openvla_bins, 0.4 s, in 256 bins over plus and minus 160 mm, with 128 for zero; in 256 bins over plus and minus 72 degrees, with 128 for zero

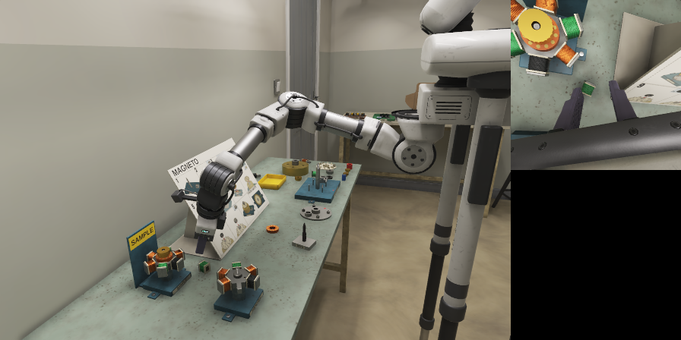R -146 195 897, -26 78 57, 0 -59 81, 38. Base. Camera 551, -4 -95 -31

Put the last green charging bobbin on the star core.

134 142 131 118 163 185 89 128 128 128
